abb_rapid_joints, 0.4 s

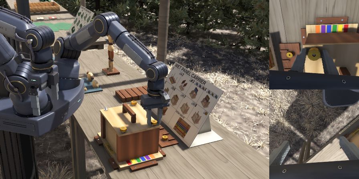R joints -15 -17 -28 115 -28 76 -7, 269 -373 1141, 0 0 -100, 0 100 0, 110. L joints -35 69 -20 57 1 63 150, 571 -53 954, 0 0 -100, -83 -56 0, 34. Torso joints 592. Base. Camera 800 -1221 1629, -24 88 -41, 96 27 2
T_ROB_R: MoveAbsJ [-14.7,-16.6,-28.2,115.5,-28.2,76.3,-6.7], vmax, fine, tool0;
T_ROB_R: g_MoveTo 110.0;
T_ROB_L: MoveAbsJ [-35.0,69.4,-19.7,57.4,0.7,63.5,149.9], vmax, fine, tool0;
T_ROB_L: g_MoveTo 33.6;
Set_torso [592.4];
Set_base [0.0,0.0,0.0];

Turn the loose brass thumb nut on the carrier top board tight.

T_ROB_L: MoveAbsJ [-35.3,69.5,-20.2,57.4,1.2,63.5,152.2], vmax, fine, tool0;
T_ROB_L: g_MoveTo 0.0;
Set_base [0.0,0.1,0.0];
